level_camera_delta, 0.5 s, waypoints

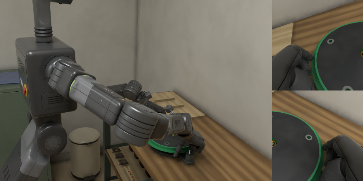R 225 629 1009, -14 95 29, 90 0 43, 70, tips 8 -11 123, 10 104 124, 6 44 73, -10 40 65, -22 39 58. L 125 629 1202, 17 94 -28, -86 0 -51, 69, tips 8 11 122, 10 -102 124, 6 -44 72, -10 -40 64, -21 -39 58. Base. Camera 668, 1 35 94, 100 -3 0

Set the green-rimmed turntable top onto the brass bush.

R503498494501498499498t507500500i505500501m500500501r500500501l501500500 L496496507499503499499t507500501i504499501m500500501r500500501l500500501 B500500500
